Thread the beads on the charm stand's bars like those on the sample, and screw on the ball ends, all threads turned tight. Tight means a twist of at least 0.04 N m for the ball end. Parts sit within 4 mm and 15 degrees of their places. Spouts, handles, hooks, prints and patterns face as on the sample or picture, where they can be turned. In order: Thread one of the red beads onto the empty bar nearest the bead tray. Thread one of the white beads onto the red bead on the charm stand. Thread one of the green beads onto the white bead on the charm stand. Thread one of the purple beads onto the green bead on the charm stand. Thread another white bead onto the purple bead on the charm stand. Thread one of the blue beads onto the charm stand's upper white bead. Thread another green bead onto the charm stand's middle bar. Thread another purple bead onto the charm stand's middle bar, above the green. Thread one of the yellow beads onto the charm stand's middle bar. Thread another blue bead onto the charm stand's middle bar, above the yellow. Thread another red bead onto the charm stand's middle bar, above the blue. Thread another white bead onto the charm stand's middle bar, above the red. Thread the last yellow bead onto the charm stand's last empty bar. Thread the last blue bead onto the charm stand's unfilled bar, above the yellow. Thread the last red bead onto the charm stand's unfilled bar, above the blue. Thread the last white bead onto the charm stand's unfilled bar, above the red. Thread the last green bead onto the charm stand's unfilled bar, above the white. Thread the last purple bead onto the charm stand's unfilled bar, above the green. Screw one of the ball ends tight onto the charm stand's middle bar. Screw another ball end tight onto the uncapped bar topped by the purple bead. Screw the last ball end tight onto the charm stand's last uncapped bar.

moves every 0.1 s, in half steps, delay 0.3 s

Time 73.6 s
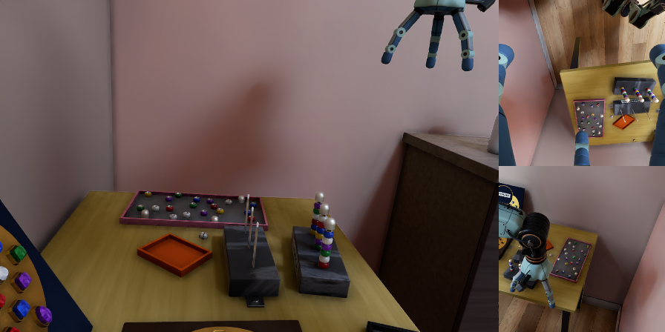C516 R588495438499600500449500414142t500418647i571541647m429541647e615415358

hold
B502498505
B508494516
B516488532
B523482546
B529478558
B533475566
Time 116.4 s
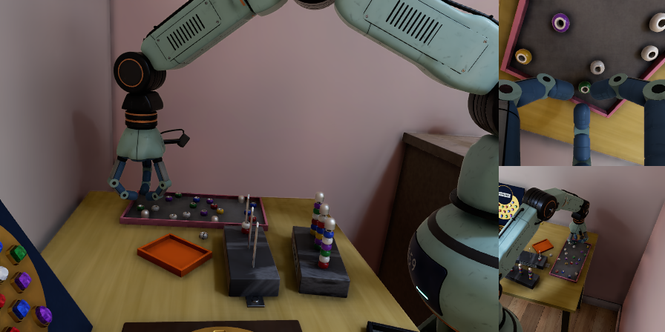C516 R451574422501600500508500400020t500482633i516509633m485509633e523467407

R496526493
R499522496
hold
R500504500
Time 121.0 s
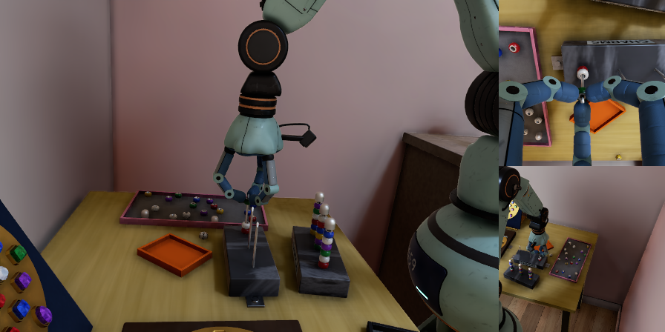C516 R505562392500600500459500409010t500488633i511506632m488507633e554430392

Rt500499500i501501500m499501500
R500500500t500496500i503502500m497502500
Rt500495500i504503500
hold
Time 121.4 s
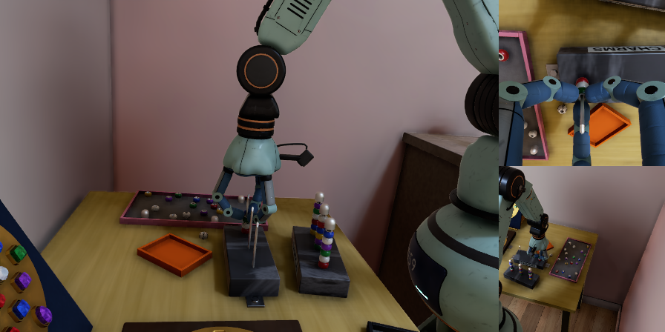C516 R505567392500600500459500409010t500488632i511506632m488507633e552432392

hold
hold
hold
hold
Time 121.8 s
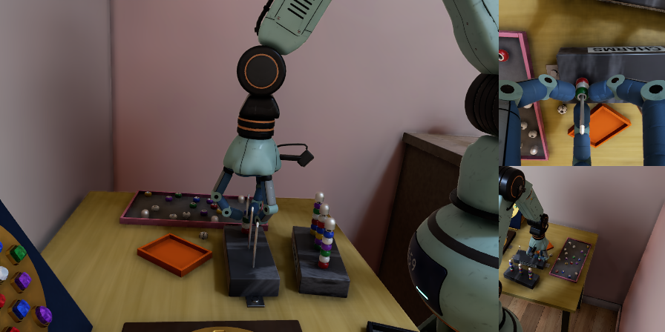C516 R505567392500600500459500409018t500483632i515509632m485508633e552432392

R500478500
R500454500
R500434500
R499426504
R491442521500494500500
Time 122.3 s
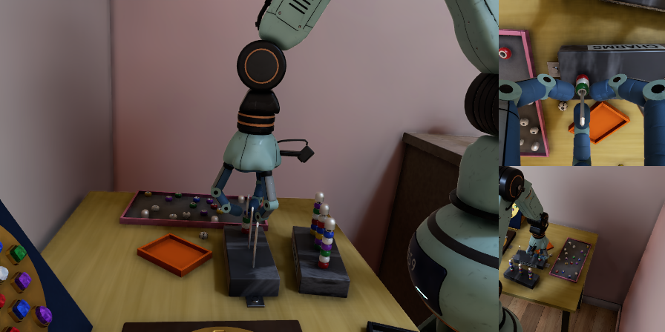C516 R505562392500600500459500409019t500483632i515509632m485509633e555429392

R479468540500490500500
R467498566500484498500
R458516582500480498500
R456530589500478500500
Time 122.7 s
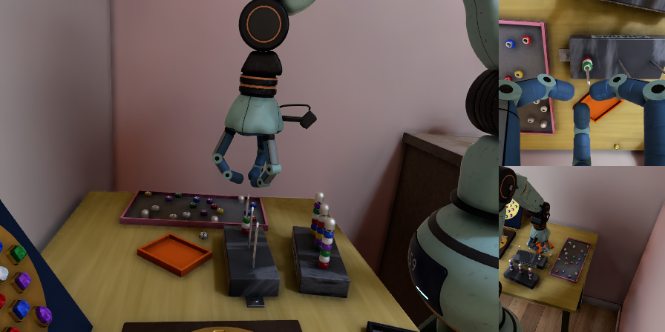C516 R503550397499600500462500407019t500483632i515509632m485509633e563425393

R459540586500478502500
R462552581502478501500
R461558577502478500500
R461562577500478500500
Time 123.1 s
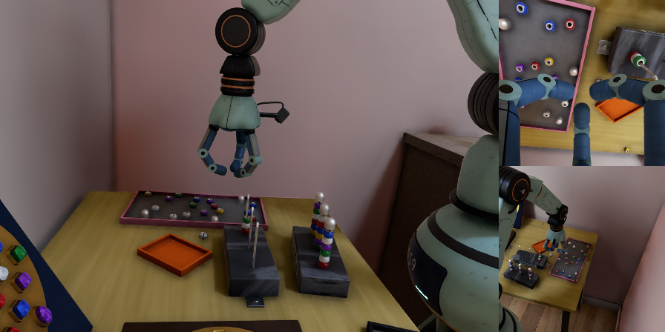C516 R494556415500600499478499402019t500483632i515509632m485509633e553432401

R466560570500480502500
R475550551502484501500
R485536530502490501500
R493520514
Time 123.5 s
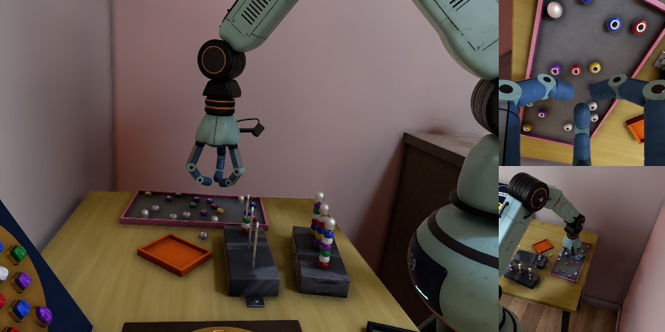C516 R486569432500600499494499400019t500483632i515509632m485509633e541443411

hold
hold
hold
hold
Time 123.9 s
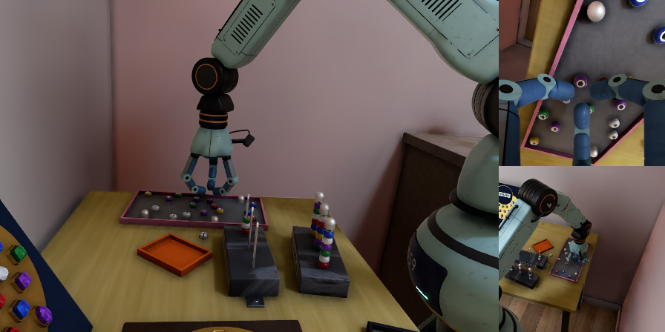C516 R484574436500600500498500400019t500483632i515509632m485509633e538448413

R501512504
R503524505
R503526503
R500520502
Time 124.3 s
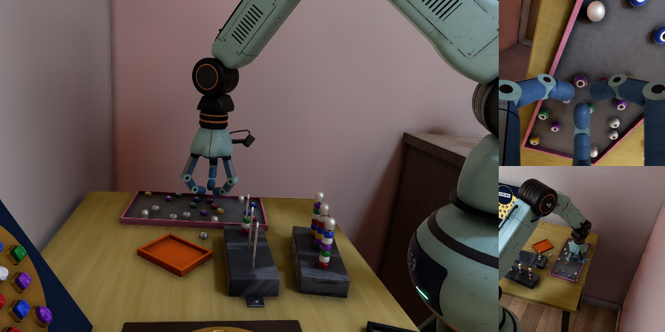C516 R484575437500600500498500400019t500483632i515509632m485509633e538448414

R500510500500498500500
hold
hold
Rt500505500i496498500m505497499
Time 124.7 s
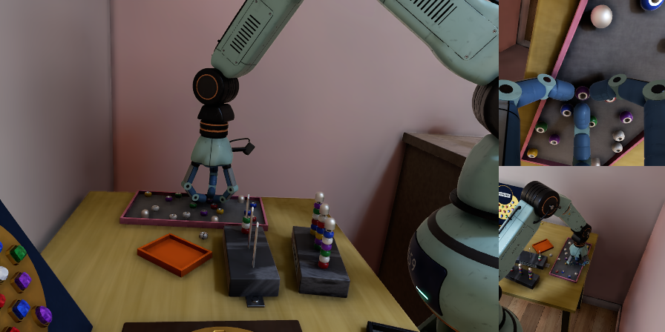C516 R484579437500600500499500400019t500483632i515509632m485509633e536451415

hold
Rt500505500i496498500m505497500
Rt500504500i496497500m504498500
Rt500502500i498499500m502499500
Rt500501499i498499499m502499498
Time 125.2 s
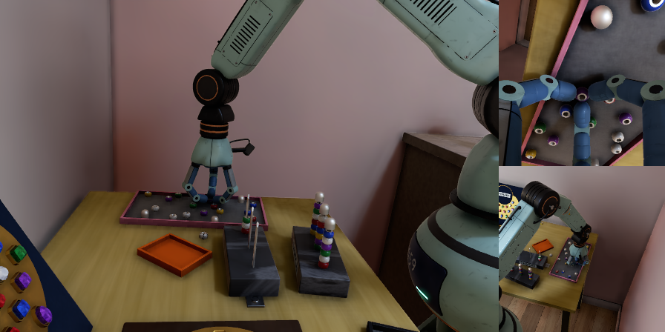C516 R484579437500600500499500400010t500487632i512507632m489506632e536451415

R500502500i498499498
hold
hold
hold
R502482493500502500500
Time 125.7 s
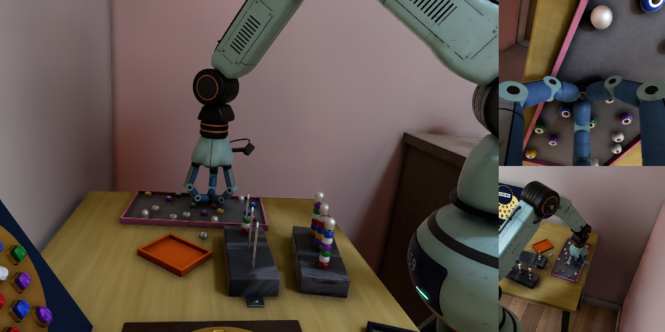C516 R484579437500600500499500400010t500487633i512507633m490506633e536451415

R506462484500506500500
R516446465500512500500
R526440446500516500500
R530436437500518500500
R531434433500518500500
